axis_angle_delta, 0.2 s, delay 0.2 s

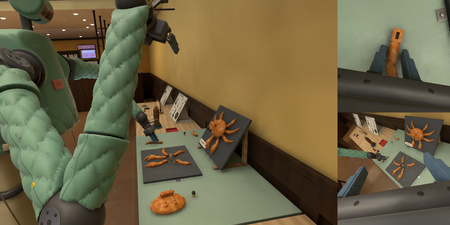R 585 -229 1521, 36 82 -45, 79 -52 -32, 110. L 565 527 878, 46 -19 -87, -38 -93 0, 29. Camera 527 -973 1469, 9 97 -24, 99 -11 -6

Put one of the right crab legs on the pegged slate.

right position: 0.1 0.0 -0.1; rotation: 0.99 -0.08 0.13 0.1
left position: 0.1 0.0 0.0; gripper: 2.6
